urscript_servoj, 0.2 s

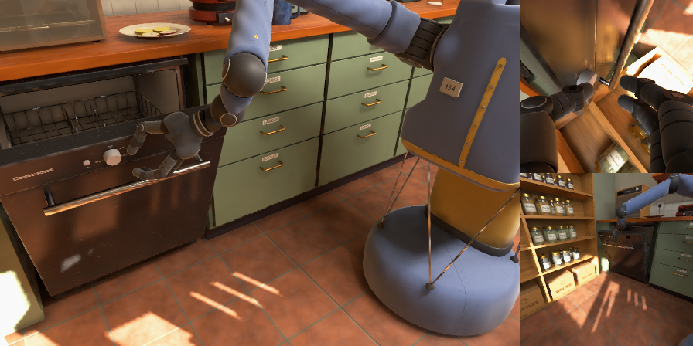R joints 118 24 -130 96 -77 -34 47, 991 -313 713, 68 -52 -52, -7 66 -75, 34, tips 0 -29 176, 15 27 178, -15 28 178. Torso joints 293. Camera 1193 524 1171, -47 -71 -52, -83 55 1
servoj([2.0555, 0.4221, -2.2670, 1.6728, -1.3399, -0.5992, 0.8187])
rq_move(198)
set_thumb([0.000, -0.029, 0.176])
set_index([0.015, 0.027, 0.178])
set_middle([-0.015, 0.028, 0.178])
set_torso([0.293])

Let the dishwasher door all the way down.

servoj([2.1290, 0.5371, -2.1905, 1.6762, -1.2653, -0.4444, 0.6731])
rq_move(197)
set_index([0.015, 0.027, 0.177])
set_middle([-0.015, 0.029, 0.177])
